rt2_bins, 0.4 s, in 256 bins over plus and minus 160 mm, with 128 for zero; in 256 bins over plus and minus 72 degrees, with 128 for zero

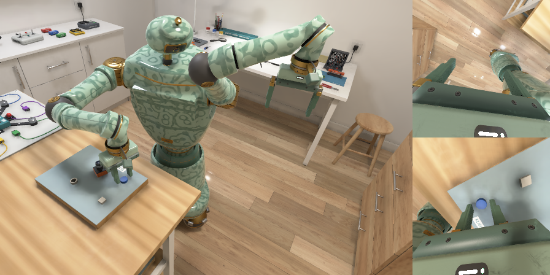R 530 -8 49, 0 1 -100, 88 -48 0, 38. L 338 459 328, 0 0 -100, 0 -100 0, 110. Base. Camera 1012 351 694, -76 -14 -63, -26 96 9

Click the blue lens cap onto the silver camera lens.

0 128 128 121 128 128 128 167 128 128 128 128 128 128 0 128 128 128
